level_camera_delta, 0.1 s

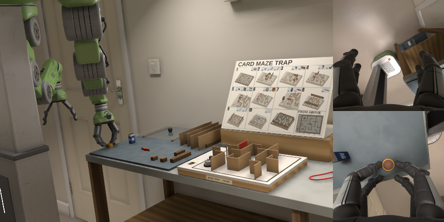R -315 432 1704, 9 99 -14, -84 0 -54, 24, tips 18 -20 147, 18 20 147, -18 21 147, -18 -21 147. L -557 325 1834, 0 100 0, 97 0 23, 126, tips 18 74 147, 18 -74 147, -18 -74 147, -18 74 147. Base. Camera 462, -2 18 98, 99 10 0

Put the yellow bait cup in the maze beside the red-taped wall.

R500500500500500500483t501500500i500498499m500495500r500505500 L500500500500500500500 B500500500
